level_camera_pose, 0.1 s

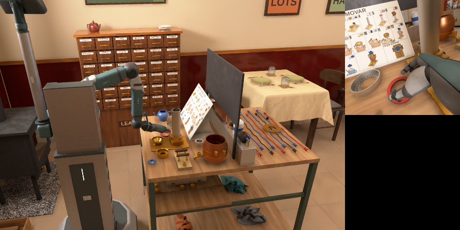R -61 935 1713, 36 59 72, 89 0 -45, 39, tips 15 9 127, 15 83 128, 6 43 72. Base. Camera 974, 0 43 90, 100 1 0
R485734678536559572589500455039t500500500i500500500m500500500 B500500500

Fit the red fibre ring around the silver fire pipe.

R485734678536559572589500455058t500487498i500515497m500500502
